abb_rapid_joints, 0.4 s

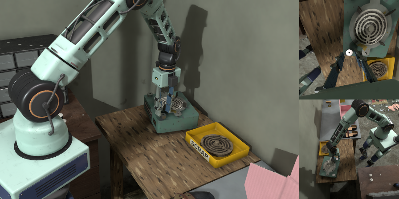R joints 12 46 16 93 -17 44 -64, 566 -8 120, -1 0 -100, 97 -25 -1, 40. Torso joints 428. Base. Camera -310 -622 792, 68 53 -51, 64 -77 5
MoveAbsJ [12.3,45.6,16.1,93.2,-16.5,43.8,-64.1], vmax, fine, tool0;
g_MoveTo 39.7;
Set_torso [428.1];
Set_base [0.0,0.0,0.0];

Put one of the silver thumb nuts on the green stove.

MoveAbsJ [11.8,47.5,15.2,93.1,-16.7,42.0,-62.8], vmax, fine, tool0;
g_MoveTo 36.6;
Set_base [-0.1,-0.1,0.0];
